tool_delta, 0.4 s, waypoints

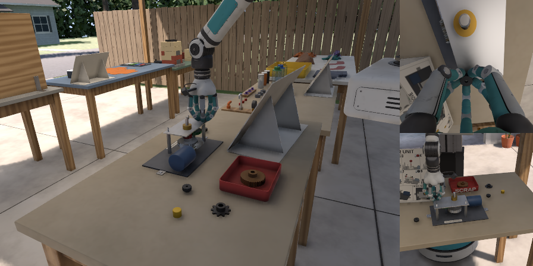R 4 331 989, 0 100 0, 4 0 100, 21, tips 0 -18 146, 17 -5 146, 10 15 146, -11 15 145, -17 -6 146. Camera 438, -1 37 93, 100 3 0

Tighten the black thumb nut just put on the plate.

R500501499500500598485t500514493i483507489m489484490r509485490l517506490
